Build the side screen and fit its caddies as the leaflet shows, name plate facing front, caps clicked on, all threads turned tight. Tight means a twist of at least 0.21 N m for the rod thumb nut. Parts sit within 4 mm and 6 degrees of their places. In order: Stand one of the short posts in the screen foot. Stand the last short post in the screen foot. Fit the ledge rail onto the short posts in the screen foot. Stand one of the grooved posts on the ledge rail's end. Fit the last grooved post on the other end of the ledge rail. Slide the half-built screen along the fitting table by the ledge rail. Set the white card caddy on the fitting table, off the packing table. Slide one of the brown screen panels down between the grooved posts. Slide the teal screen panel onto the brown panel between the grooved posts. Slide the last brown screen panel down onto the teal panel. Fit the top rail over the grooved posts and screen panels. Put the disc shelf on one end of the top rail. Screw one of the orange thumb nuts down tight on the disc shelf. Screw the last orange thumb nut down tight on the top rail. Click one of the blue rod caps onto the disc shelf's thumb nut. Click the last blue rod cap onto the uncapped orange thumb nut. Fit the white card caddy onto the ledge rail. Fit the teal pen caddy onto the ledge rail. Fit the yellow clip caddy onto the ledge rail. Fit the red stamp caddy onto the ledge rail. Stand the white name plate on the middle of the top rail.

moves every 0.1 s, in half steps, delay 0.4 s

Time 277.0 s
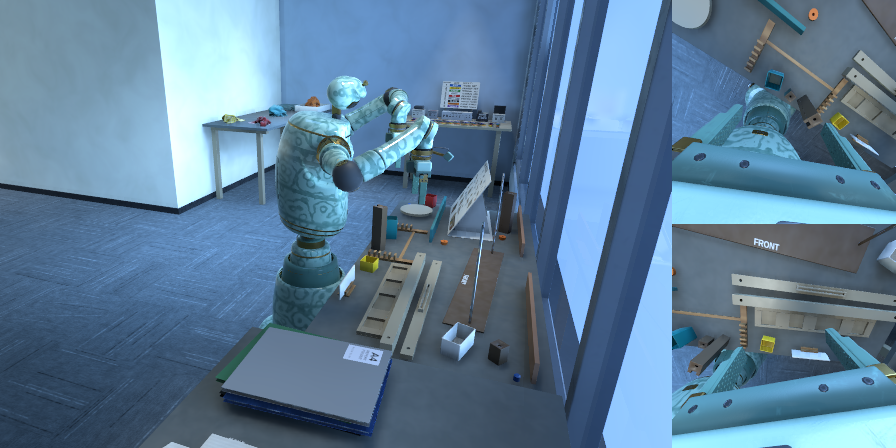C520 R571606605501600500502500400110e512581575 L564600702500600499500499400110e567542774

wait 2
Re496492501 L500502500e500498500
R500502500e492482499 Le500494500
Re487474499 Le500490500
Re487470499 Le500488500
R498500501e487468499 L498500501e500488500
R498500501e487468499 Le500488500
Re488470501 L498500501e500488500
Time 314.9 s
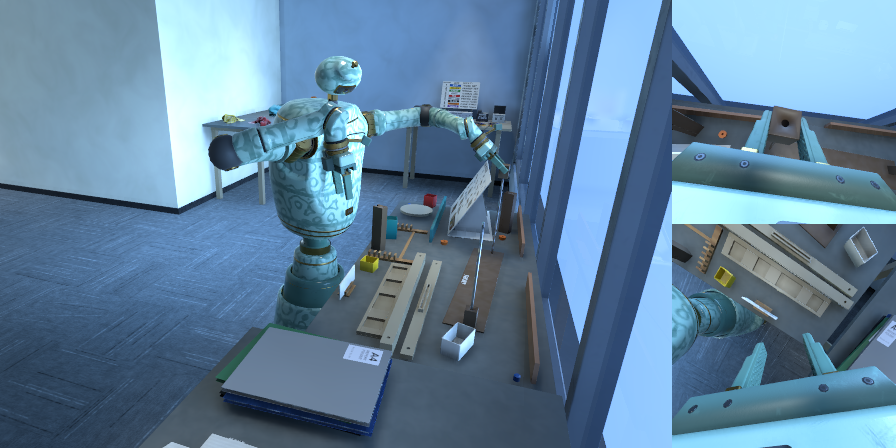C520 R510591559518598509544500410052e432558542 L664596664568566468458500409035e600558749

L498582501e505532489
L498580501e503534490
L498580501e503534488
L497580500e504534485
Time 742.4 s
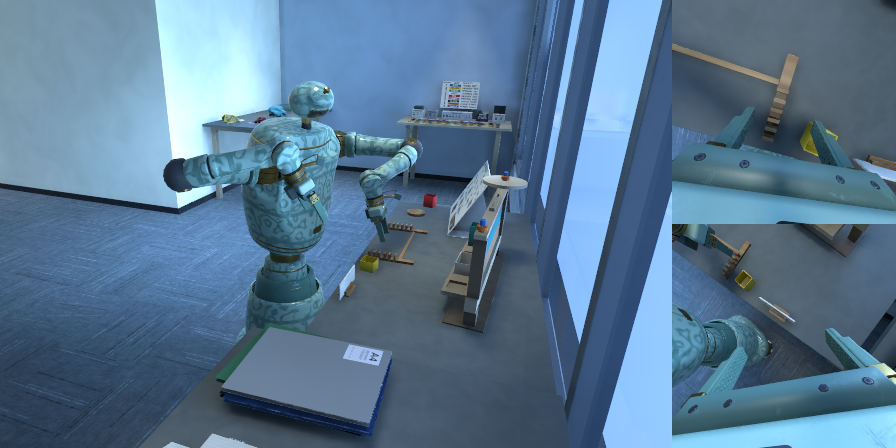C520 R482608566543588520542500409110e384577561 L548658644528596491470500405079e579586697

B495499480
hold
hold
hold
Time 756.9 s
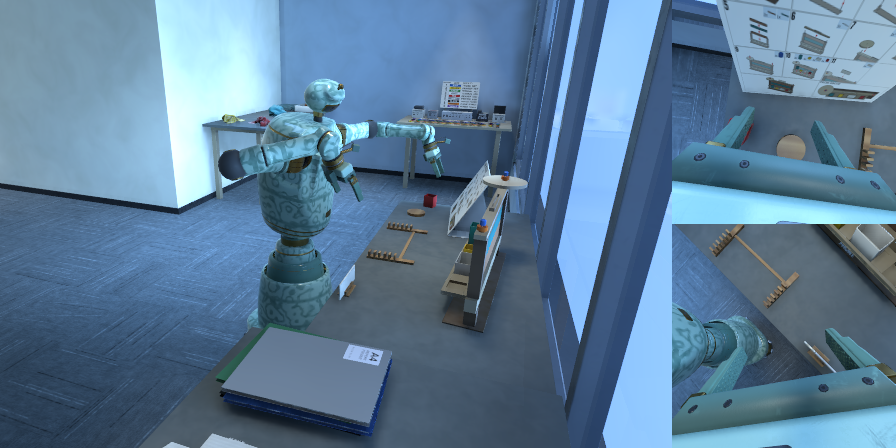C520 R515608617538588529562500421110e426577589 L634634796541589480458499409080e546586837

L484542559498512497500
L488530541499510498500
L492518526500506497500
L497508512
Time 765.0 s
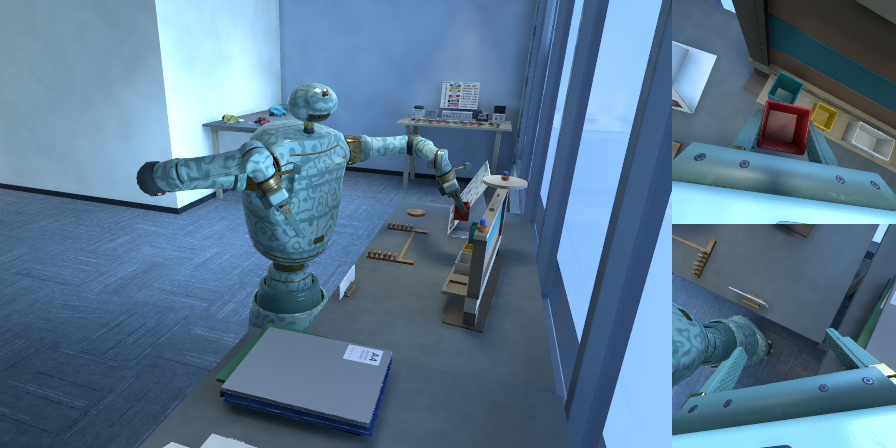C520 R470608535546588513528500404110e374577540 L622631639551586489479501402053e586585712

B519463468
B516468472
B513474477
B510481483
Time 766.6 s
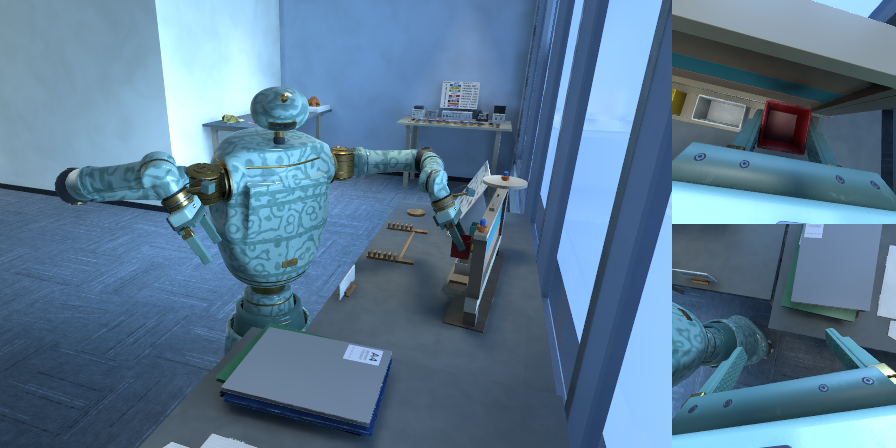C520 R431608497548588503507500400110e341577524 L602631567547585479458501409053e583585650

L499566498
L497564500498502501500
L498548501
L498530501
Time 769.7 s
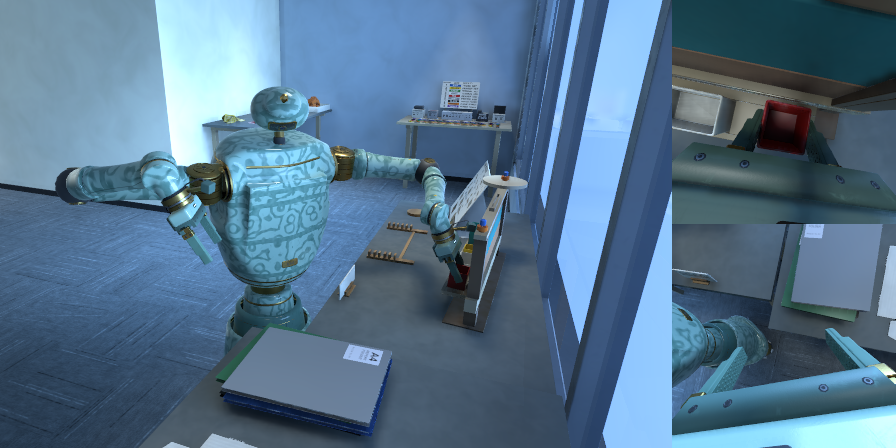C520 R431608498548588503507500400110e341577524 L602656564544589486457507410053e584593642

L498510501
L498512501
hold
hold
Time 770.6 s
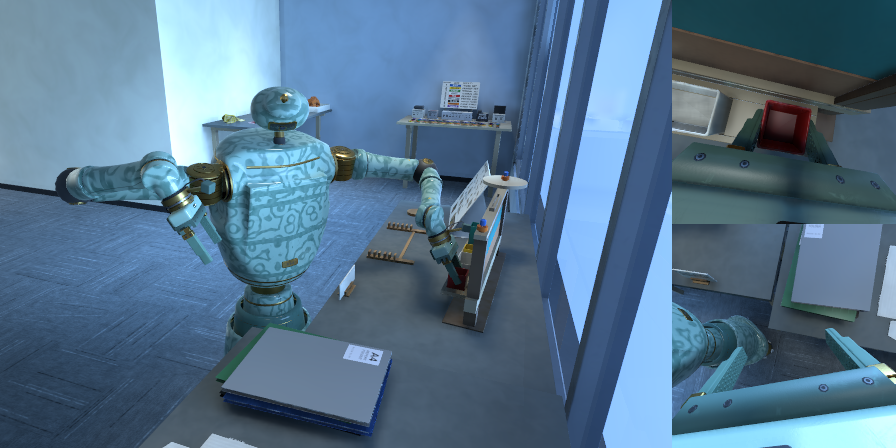C520 R431608498548588503507500400110e341577524 L602659565547585477457499410053e583594648

hold
hold
hold
L495492504
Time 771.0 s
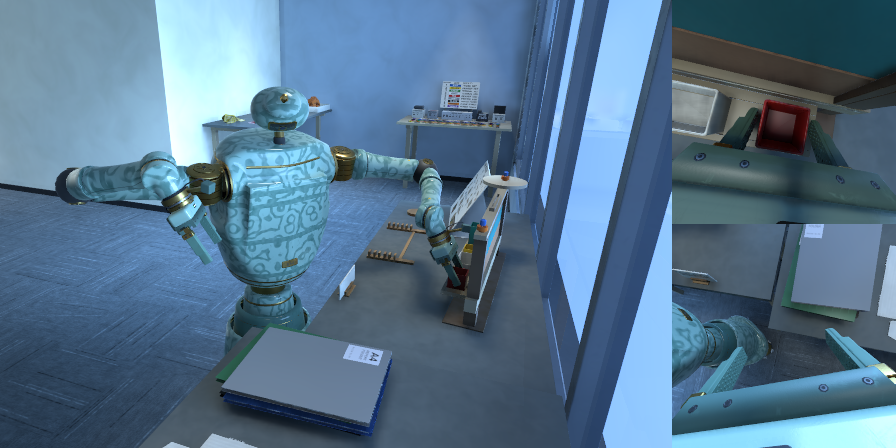C520 R431608498548588503507500400110e341577524 L602659565547585477457499410070e583595647

L490482507
L483468510
L477456512
L465446510500502500500
L456444507500506500500
L443456500503512500500e502480496
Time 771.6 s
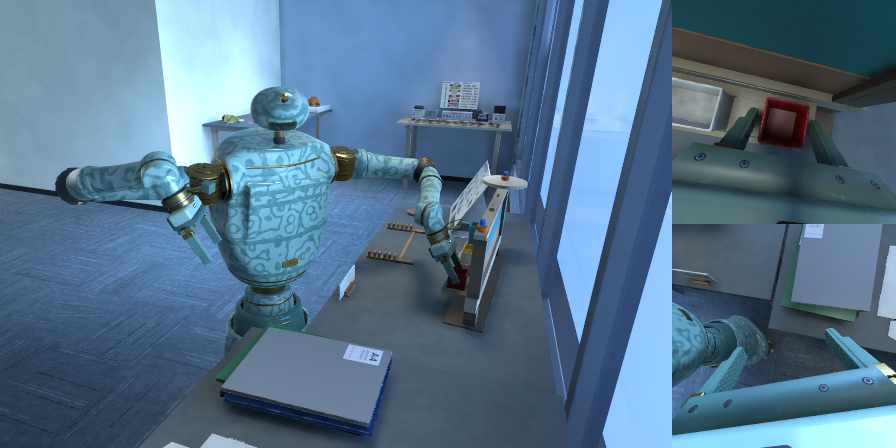C520 R431608497548588503507500400110e341577524 L600656566547585477457499410070e583593649

L435470488504520502500
L425488476504528502500
L416500467505532504497
L411508463507536502500
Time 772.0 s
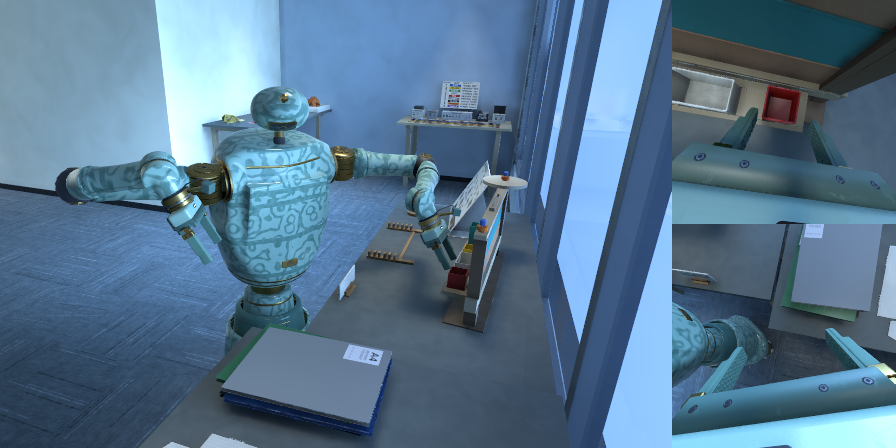C520 R431608498548588503507500400110e341577524 L591645568546585475453500412070e583590651

L410510462504538502496
L410510462504538502500
L411508463505538504496
L411508463505538504500e498504432
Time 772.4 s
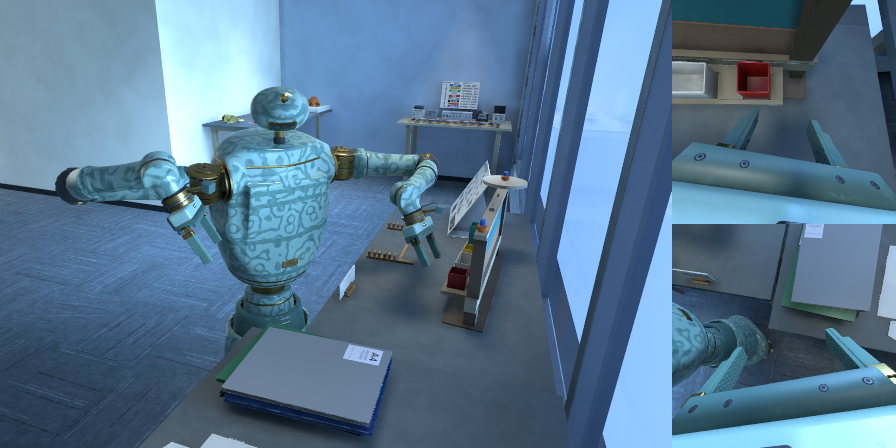C520 R431608498548588503507500400110e341577524 L574644561538587469434502425067e584590643

L411510463504536502496
L411510463504536502500
L410510465505538504497
L410508465505538504500
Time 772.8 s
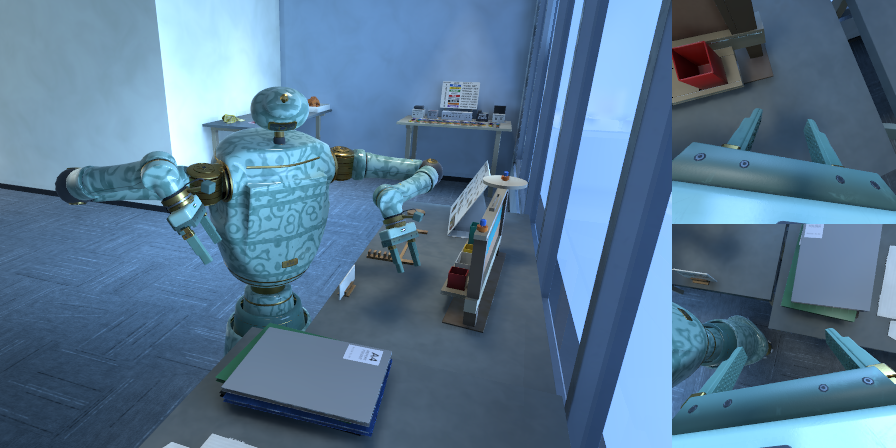C520 R431608497548588503507500400110e341577524 L555646553528589463416504446059e585592630

L410508465505538504496
L411508466504538502500
L411510466504536502496
L411510466504536502500
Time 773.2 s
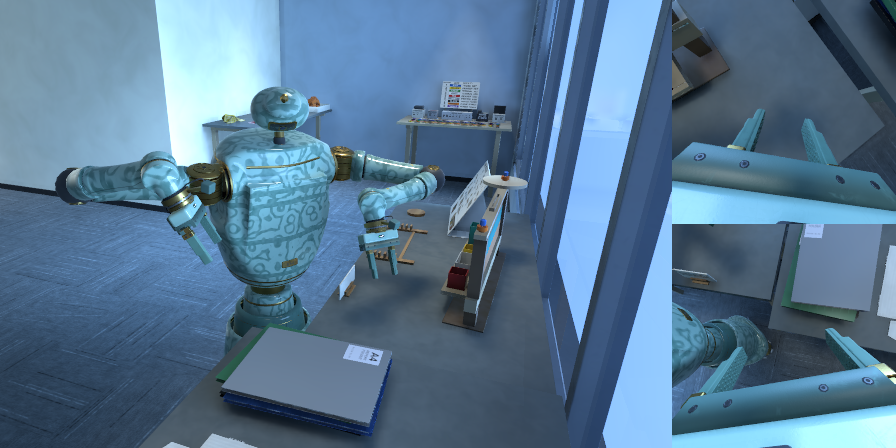C520 R431608497548588503507500400110e341577524 L536649545516590460404504471052e582594614

L411508466507538502497
L412508468505538504500
L415508468504536502496
L426508473504530502500
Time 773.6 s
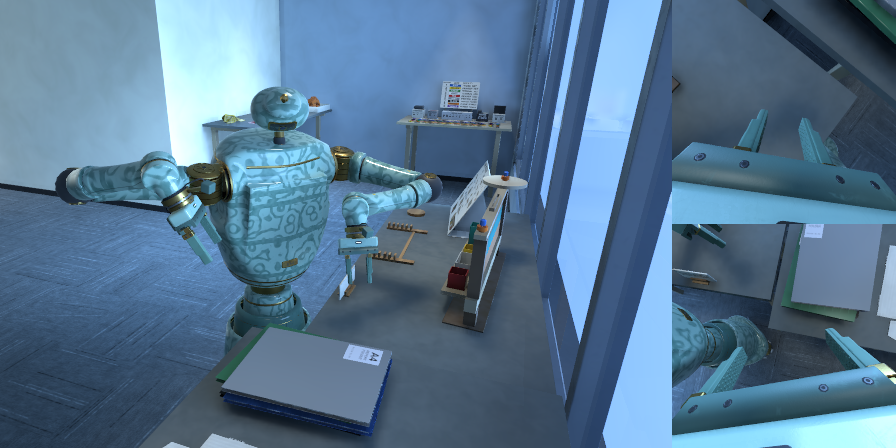C520 R431608497548588503507500400110e341577524 L517651538504592461400504498044e576597598

L438506476504526502496
L457504485501518502500
L473500490498512501500
L488500497
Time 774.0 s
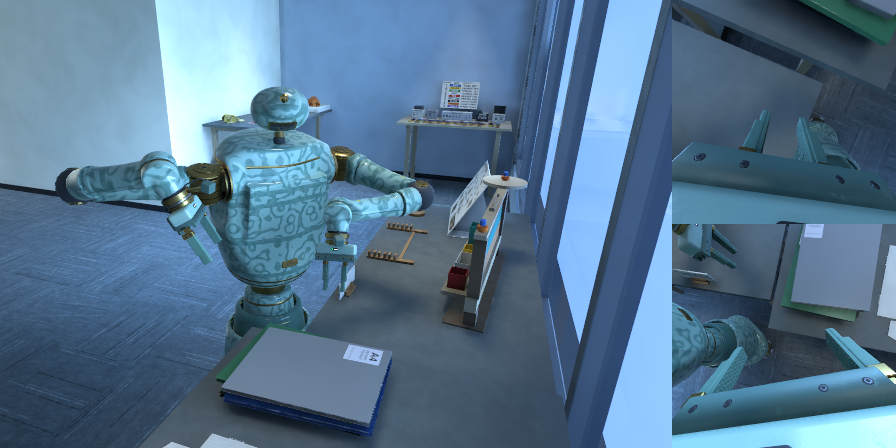C520 R431608497548588503507500400110e341577524 L501653531495593465402502521037e569599587

hold
hold
hold
B499502500
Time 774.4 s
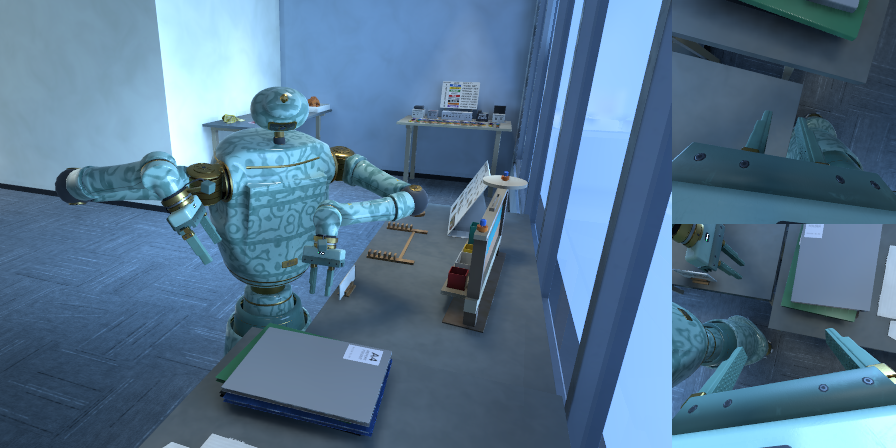C520 R431608497548588503507500400110e341577524 L493653528490594467406501533033e563601580

B495507500
B490515500
L501498504500500500500 B485523500
B480530500
B476536500
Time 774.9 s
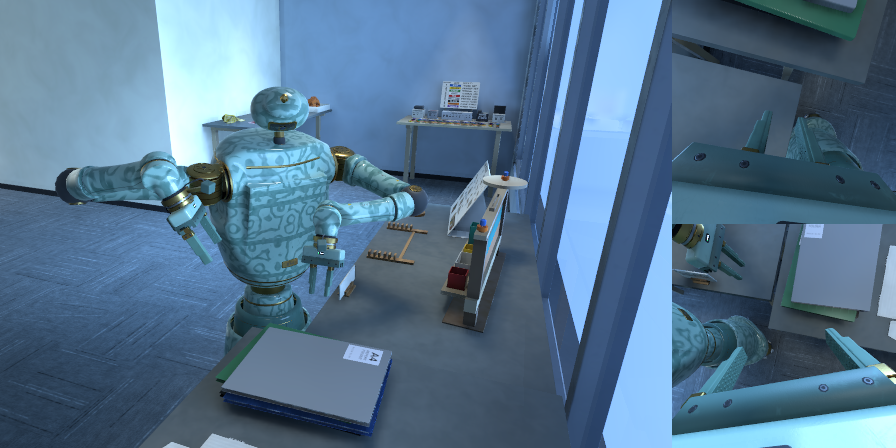C520 R431608498548588503507500400110e342577526 L493654529490594467406501533033e563601582

B472542500
B470545499
B469547499
B468548500
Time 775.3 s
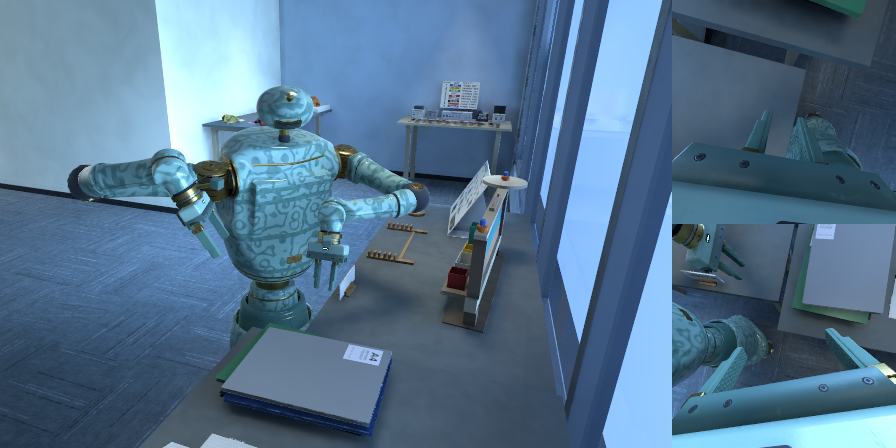C520 R436608510548588503507500400110e346577539 L498654541490594467406501533033e568601595

B469547500
B471543500
B474539500
B477534500
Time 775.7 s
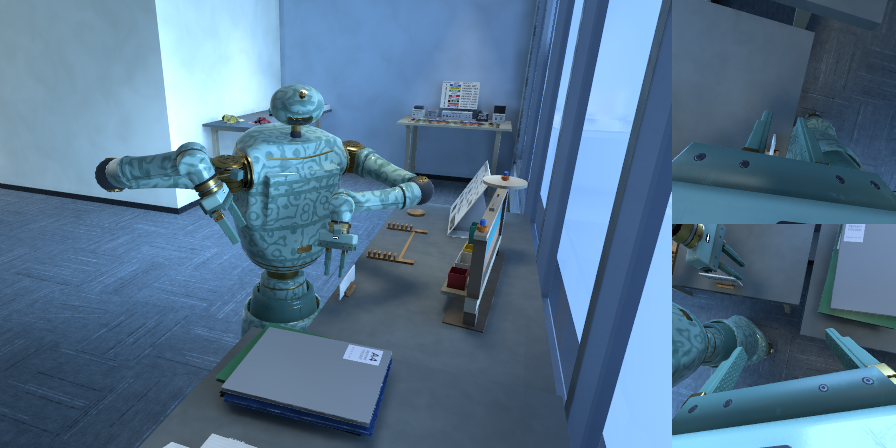C520 R442608529548588503507500400110e352577556 L504654560490594467406501533033e574601611

B481528500
B487520500
B492512500
hold
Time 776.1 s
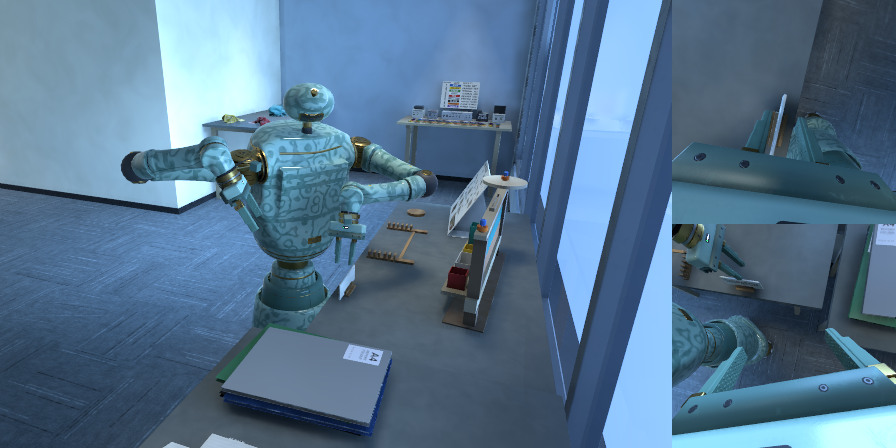C520 R451608552548588503507500400110e361577580 L512654583490594467406501533033e583601636

hold
hold
L500498500
hold
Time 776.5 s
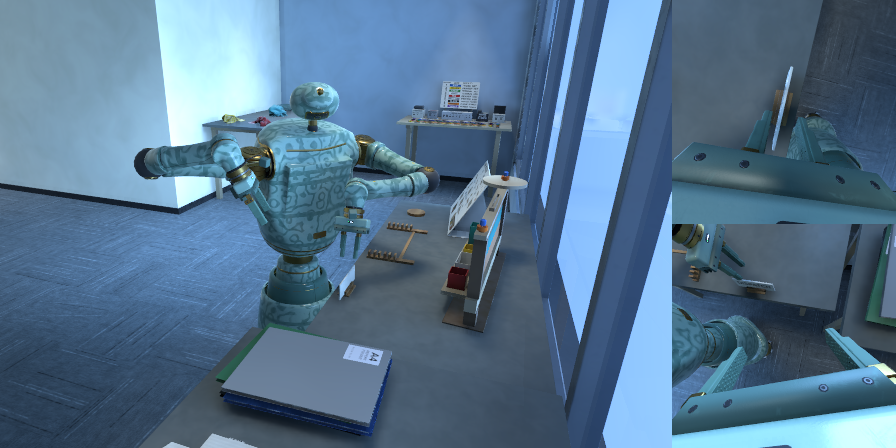C520 R454608560548588503507500400110e363577587 L515654591489594467406501533033e585601643

hold
hold
L499510498500500500497
L499522496
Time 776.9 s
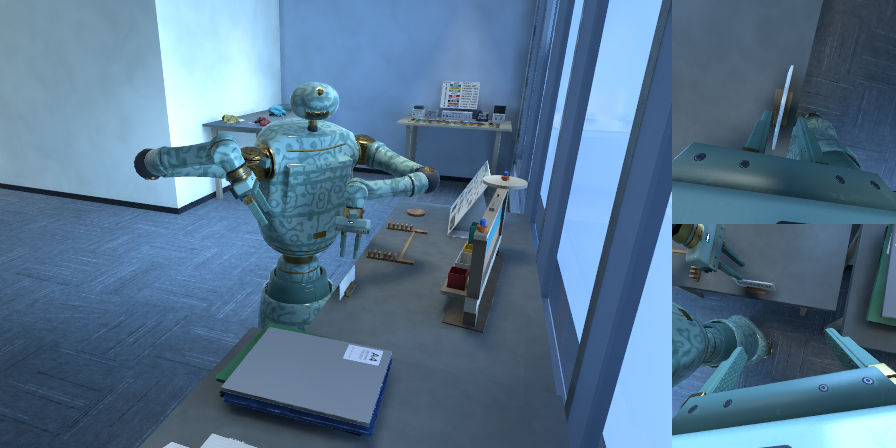C520 R454608560548588503507500400110e363577587 L515654591489594467406501533033e585601643

L499540491
L496552488
L496554488
L497550490498502501500
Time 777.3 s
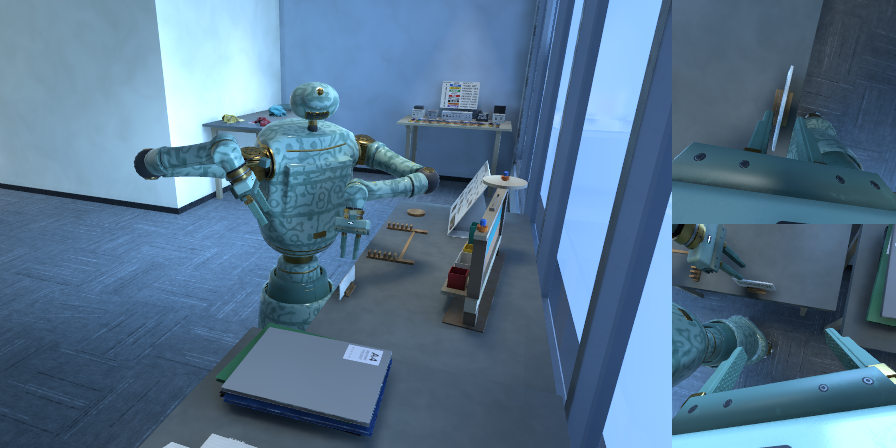C520 R454608560548588503507500400110e363577587 L515655590490594467406501533030e585601643

L500546493
L499538496
L498528497
L498518497
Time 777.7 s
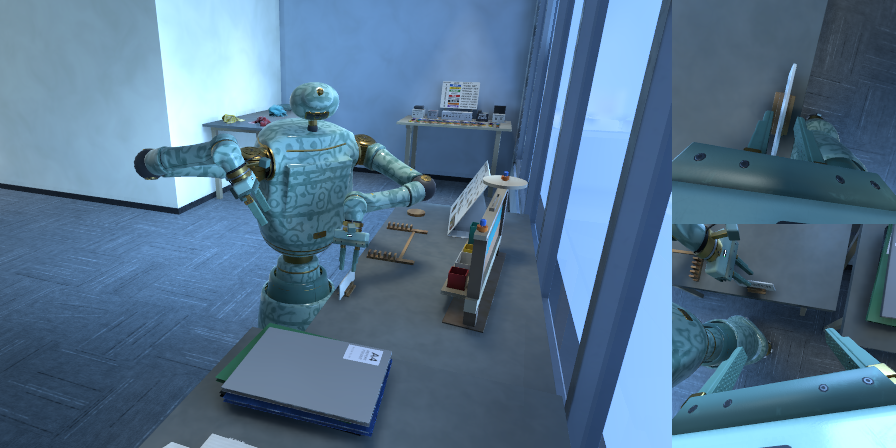C520 R454608560548588503507500400110e363577587 L515666588489594467406501533030e582608643

hold
hold
L501498502500500500470
hold
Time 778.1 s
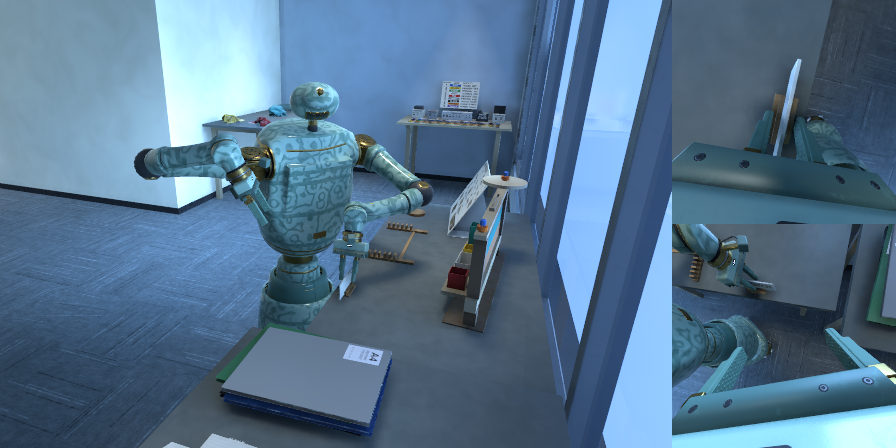C520 R454608560548588503507500400110e363577587 L514674586489594467406501534030e580615644

L498500501
hold
hold
hold
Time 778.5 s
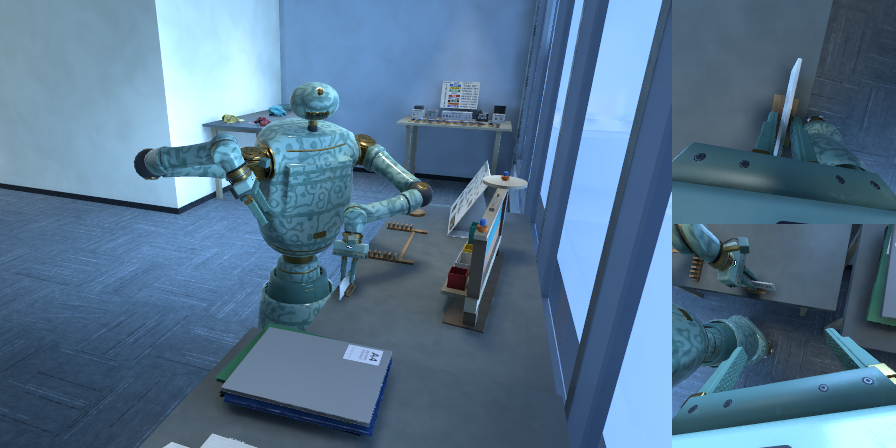C520 R454608560548588503507500400110e363577587 L515674586489594467406501534004e580615644

L500492500
L500482500
L503466500
L506450501
L511432502
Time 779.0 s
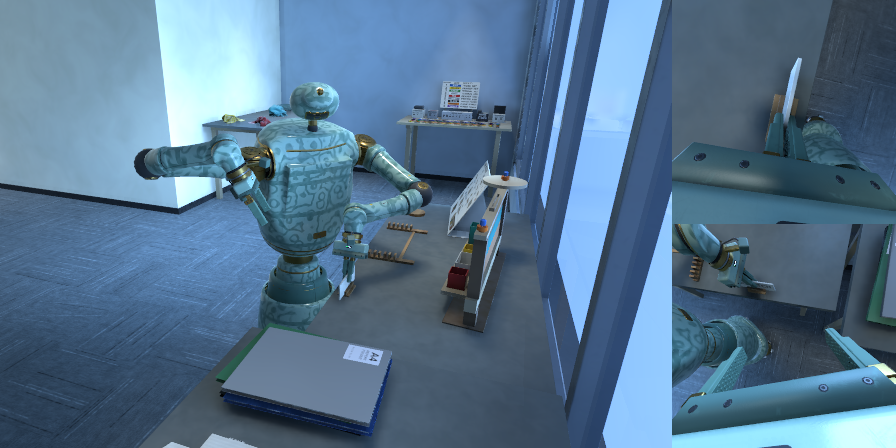C520 R454608560548588503507500400110e363577587 L514673586489594467406501534004e580615644

L521418502
L534410502
L542404504
L549400506
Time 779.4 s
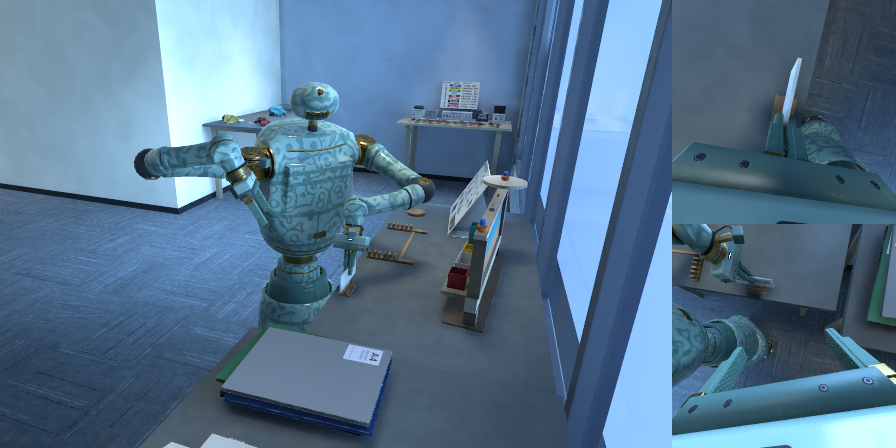C520 R454608560548588503507500400110e363577587 L516663587489594467406501534004e583608643

L554400505502502499500
L555398504
L555398504
L556398506
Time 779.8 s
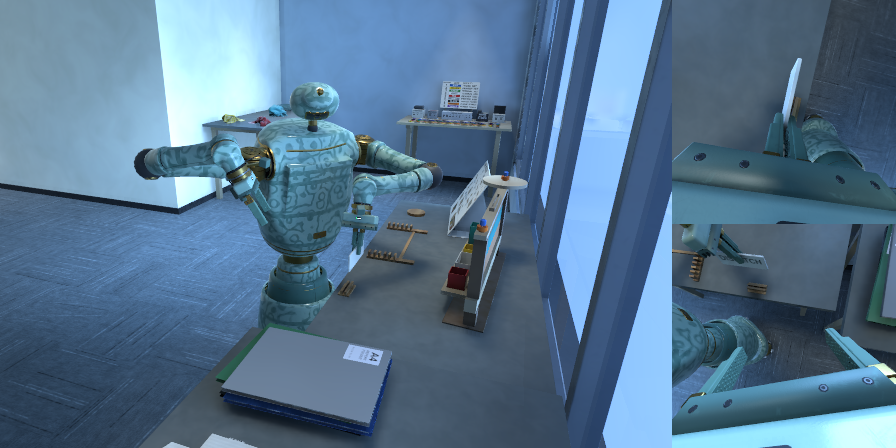C520 R454608560548588503507500400110e363577587 L524643588489593466406501534004e590594647

L555398507e520448537
L556398506500502500500
L558402505
L562412507
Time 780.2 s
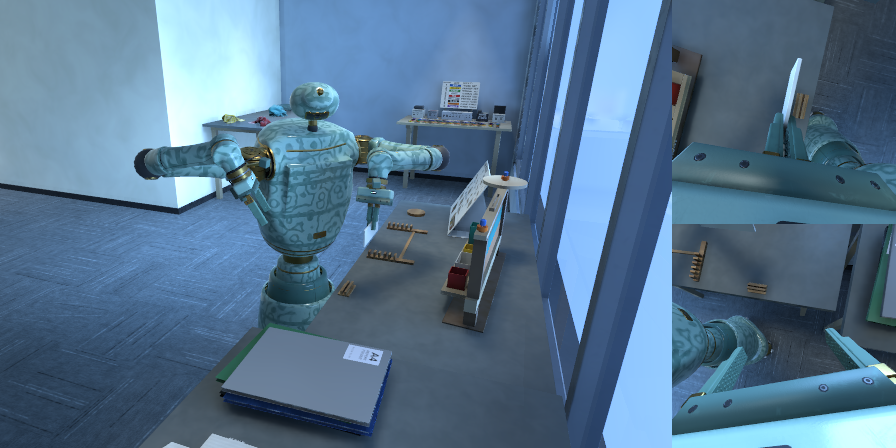C520 R454608560548588503507500400110e363577587 L534625589489594467406501535004e594583652

L570426508
L583448509502502499500
L594468510
L603484512500502500500
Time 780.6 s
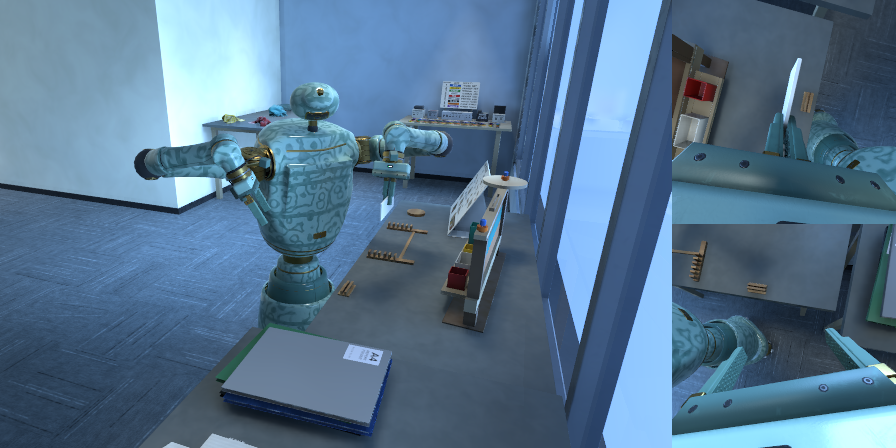C520 R454608560548588503507500400110e363578587 L545604590488594467407501536004e598572660

L608494512500502500500
L609500514
L611502513502502499500
L612502515
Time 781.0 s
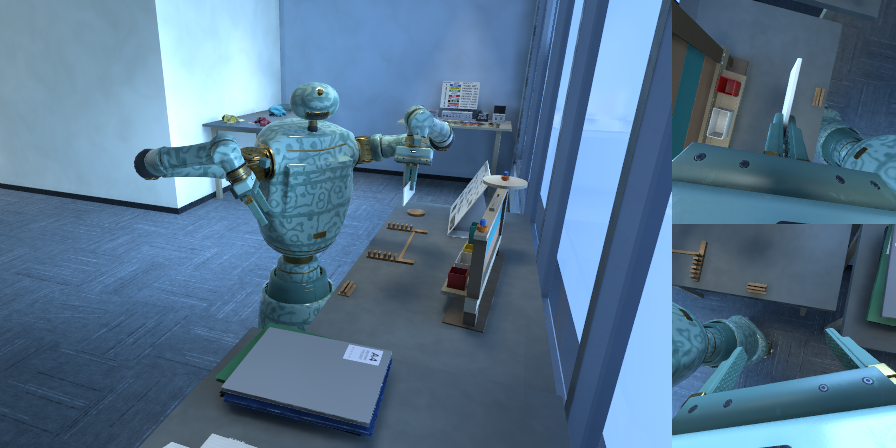C520 R454608560548588503507500400110e363577587 L564594592488594467407501537004e601568669

L612500515502502499500
L612500515
L609500514500502500500
L611500513
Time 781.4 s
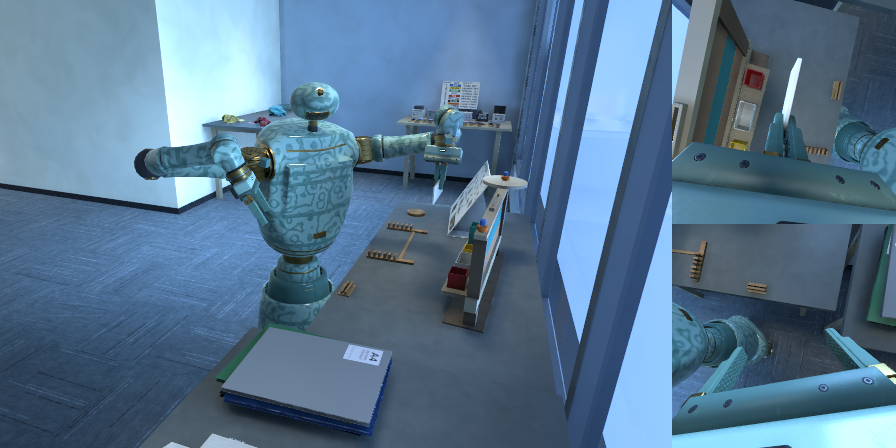C520 R454608560548588503507500400110e363577587 L587594595486594468408500539004e604572677

L608500512500502497500
L597500511
L580498508
L558498507500500497500
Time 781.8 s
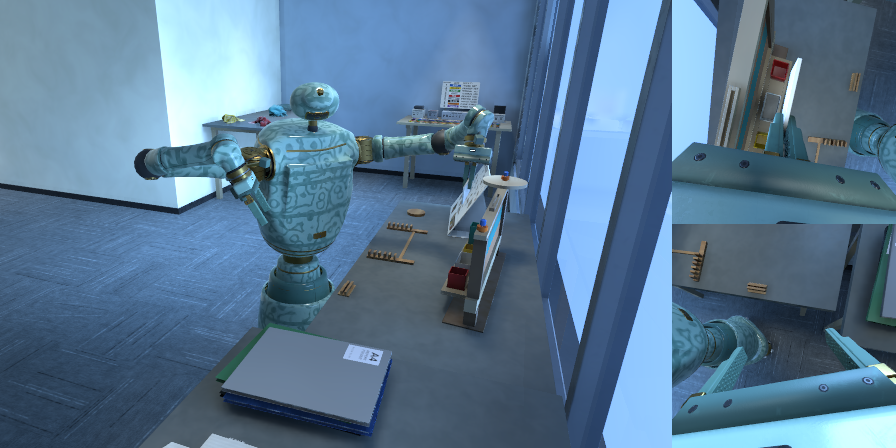C520 R454608560548588503507500400110e363577587 L614594598485594468409499541004e605574679

L535498504
L516498501
L504498499500500500500
hold
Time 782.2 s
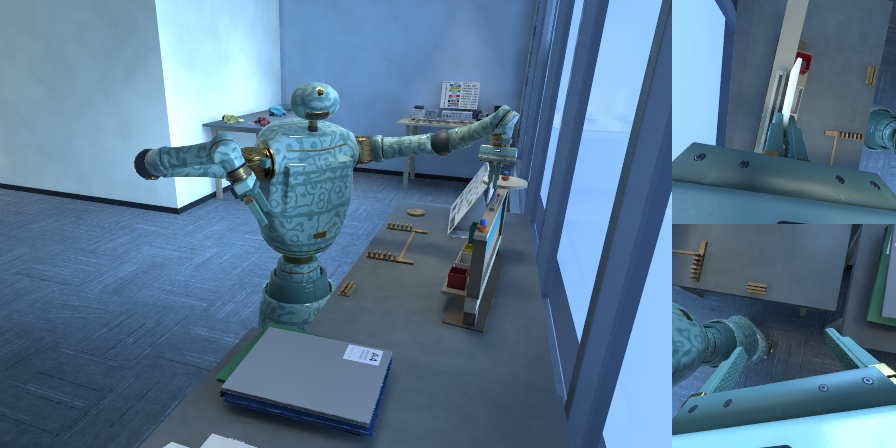C520 R454608560548588503507500400110e363577587 L631594601485594469409499542004e603573673

hold
L498500501
hold
hold
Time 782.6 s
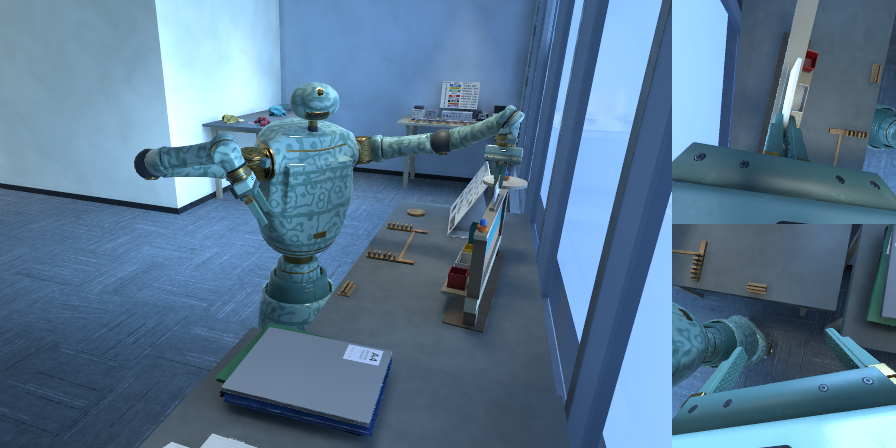C520 R454608560548588503507500400110e363577587 L633594601485594469409500542004e603572671

L498500501502502499500
L497502502503502498500
L497504502504502495500
L498506504
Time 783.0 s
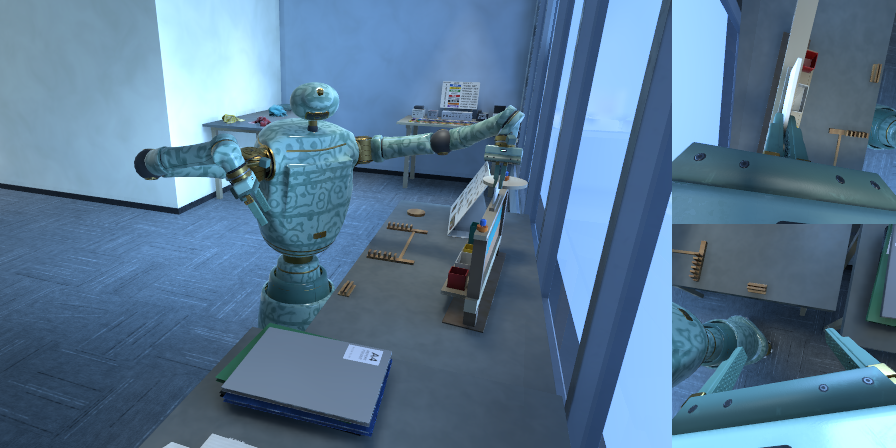C520 R454608560548588503507500400110e363577587 L633594601485594469409500542004e603572672

L500506503502500499500
L500506500
L499504498
L502504499
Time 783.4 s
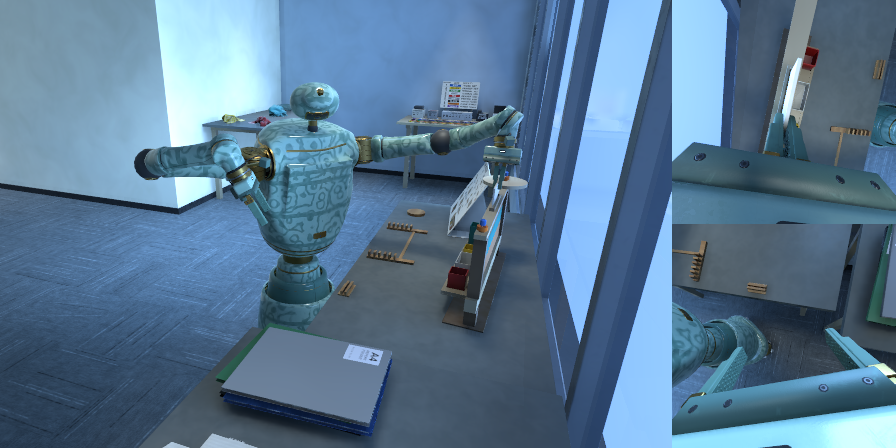C520 R454608560548588503507500400110e363577587 L633595601487595471410501543004e603573672

L503504498
L505504496
hold
L500502497
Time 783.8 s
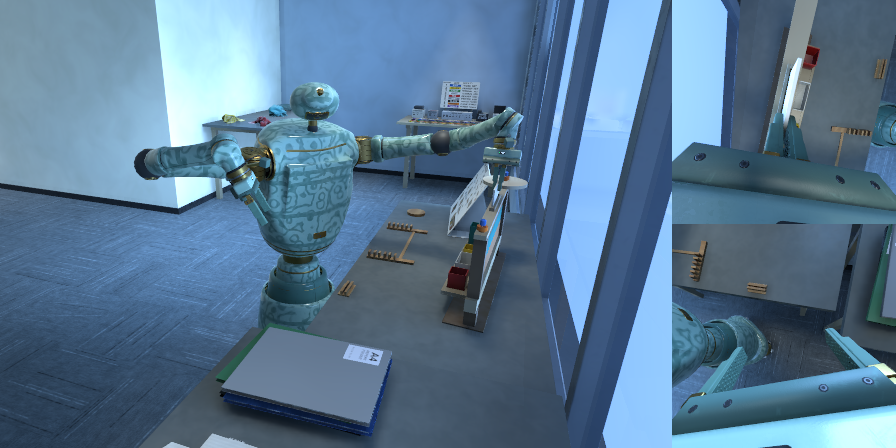C520 R454608560548588503507500400110e363577587 L633596601487595471410501543004e603573672

L498502497
L496504498
L498506501
L498506501498500501500
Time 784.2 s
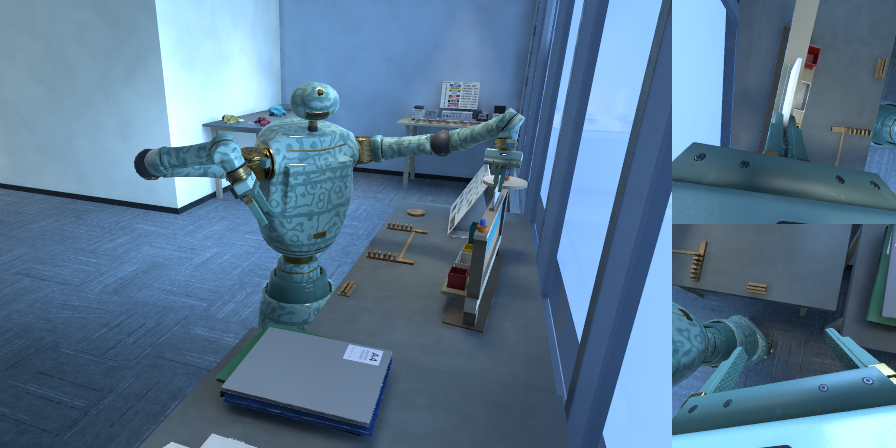C520 R454608560548588503507500400110e363578587 L633597600487595472410500543004e603573670

L500506503497500502500
L501508504494500502500
L501508504492500503500
L501504504
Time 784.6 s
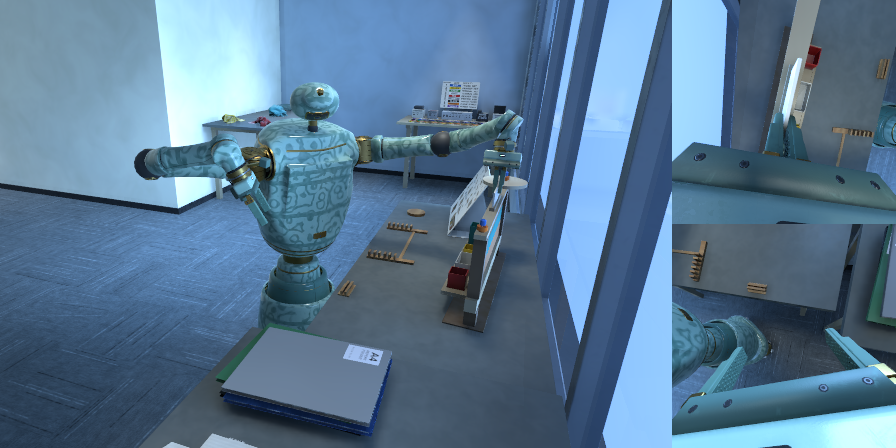C520 R454608560548588503507500400110e363578587 L633598600487595471410501543004e603574671

hold
hold
L501500502500500500517
hold
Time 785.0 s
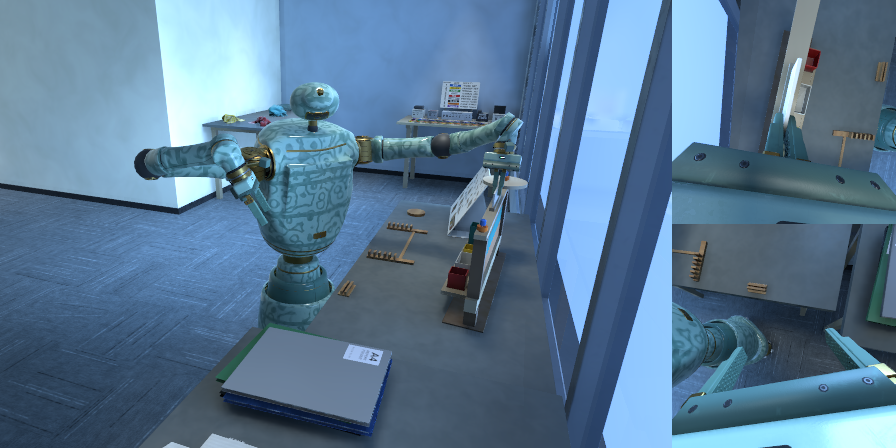C520 R454608560548588503507500400110e363577587 L633600600485593467410501543004e604576674

L498500501
hold
hold
hold
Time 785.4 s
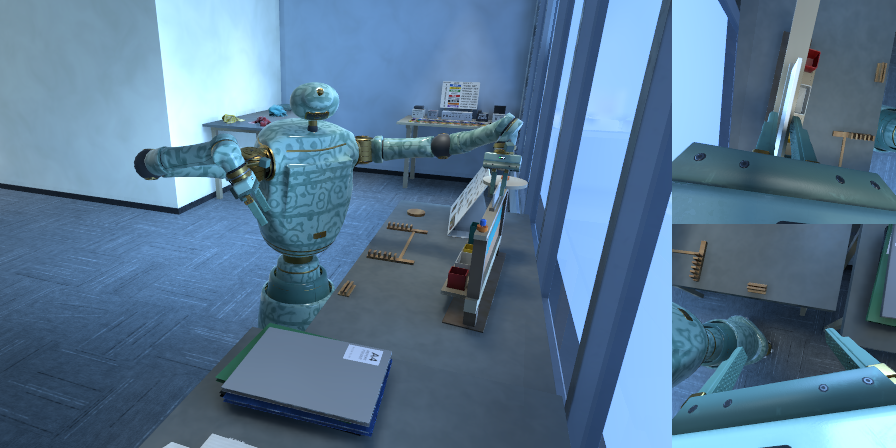C520 R454608560548588503507500400110e363577587 L633600600485593467410501543021e604576674

hold
hold
L501500502
hold
L500500503
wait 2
L501488502
L501478504
